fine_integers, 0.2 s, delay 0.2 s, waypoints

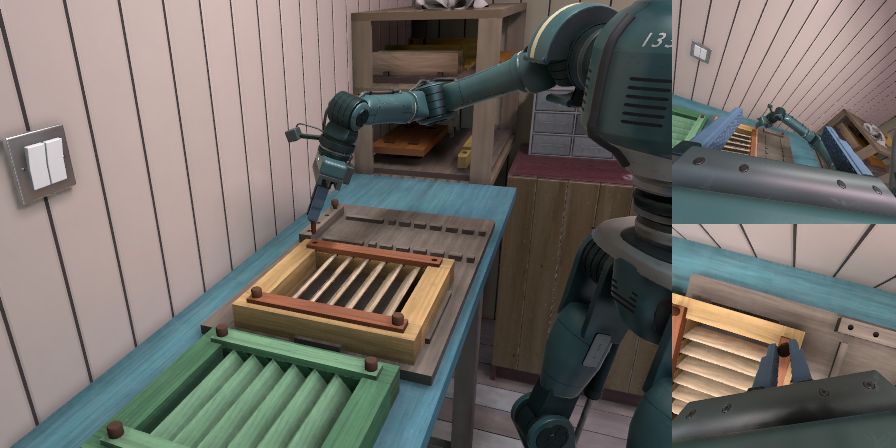R 543 -286 136, 36 -5 -93, -12 -99 0, 16. L 284 101 574, 60 -78 -18, -70 -62 35, 110. Base. Camera 713 720 529, -19 -90 -38, -97 22 -4
54292,-28555,13606,30564,-1888,5694,1617,28392,10085,57413,18852,-5394,13060,11000,0,0,0

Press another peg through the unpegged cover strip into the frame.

54272,-28463,13036,30567,-1908,5713,0,28373,10069,57418,18847,-5398,13060,11000,5,0,2
